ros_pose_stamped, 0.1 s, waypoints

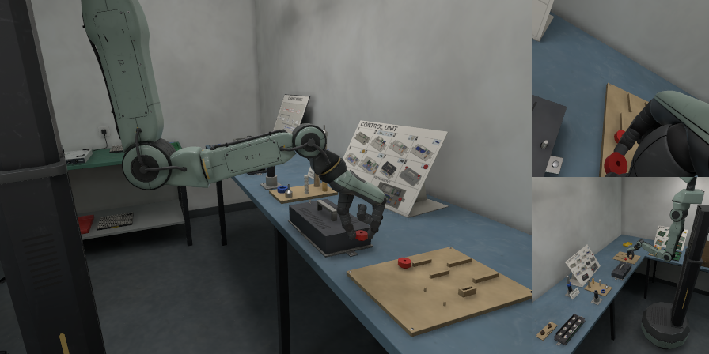R 512 -227 893, 0 -1 -100, 83 -56 1, 11, tips 19 35 148, 21 77 150, 8 54 75, -13 51 67. Base. Camera -57 -763 1255, 48 83 -27, 86 -51 -5
pose: {position: {x: 0.5120, y: -0.2270, z: 0.8932}, orientation: {x: 0.883, y: 0.470, z: -0.001, w: 0.006}}
gripper: {position: 0.0112}
thumb: {thumb_x: 0.0193, thumb_y: 0.0349, thumb_z: 0.1479}
index: {index_x: 0.0212, index_y: 0.0766, index_z: 0.1498}
middle: {middle_x: 0.0081, middle_y: 0.0538, middle_z: 0.0753}
ring: {ring_x: -0.0134, ring_y: 0.0514, ring_z: 0.0674}
base: {forward: 0.0000, left: 0.0000, turn_left: 0.000}

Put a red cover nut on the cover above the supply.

pose: {position: {x: 0.5293, y: -0.1711, z: 0.8982}, orientation: {x: 0.848, y: 0.530, z: 0.003, w: 0.001}}
gripper: {position: 0.0000}
thumb: {thumb_x: 0.0206, thumb_y: 0.0456, thumb_z: 0.1455}
index: {index_x: 0.0219, index_y: 0.0663, index_z: 0.1472}
middle: {middle_x: 0.0081, middle_y: 0.0538, middle_z: 0.0752}
ring: {ring_x: -0.0134, ring_y: 0.0506, ring_z: 0.0679}
